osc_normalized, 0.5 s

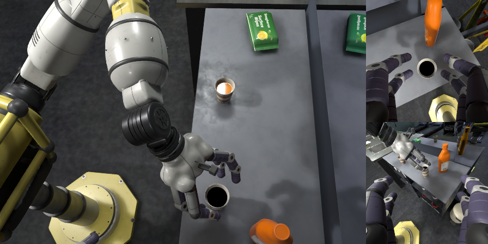R 625 -93 296, 41 77 -49, 84 -53 -12, 202, tips 29 -117 235, 29 116 235, -29 116 235, -29 -116 235. L 766 220 166, 55 -10 -83, -17 -99 0, 95, tips 29 60 234, 29 -60 235, -29 -60 235, -29 60 234. Camera 804 52 1015, -23 37 -90, 93 37 -9

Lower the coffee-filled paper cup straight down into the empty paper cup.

[0.000, 0.000, 0.000, 0.000, 0.000, 0.000, -1.00, 0.000, 0.000, 0.000, 0.000, 0.000, 0.000, 0.000, 0.000, 0.000, 0.000, 0.000, 0.000, -0.346, 0.060, 0.350, 0.000, 0.000, 0.000, -0.14, 0.000, 0.006, 0.001, 0.000, -0.006, 0.000, 0.000, 0.000, 0.000, 0.000, 0.006, 0.000]
